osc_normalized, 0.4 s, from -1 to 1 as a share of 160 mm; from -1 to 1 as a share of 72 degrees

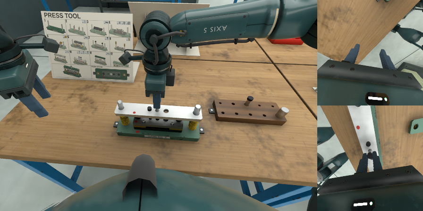R 420 -30 995, 0 0 -100, 99 -17 0, 16. L 398 271 1042, 0 0 -100, -96 -28 0, 60. Base. Head -5 48. Camera 108 -7 1325, 67 -6 -74, -9 -100 0

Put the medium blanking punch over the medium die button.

[0.001, 0.000, -0.155, 0.000, 0.000, 0.000, 0.99, 0.000, 0.000, 0.000, 0.000, 0.000, 0.000, -0.09, 0.000, 0.000, 0.000, 0.000, 0.000]
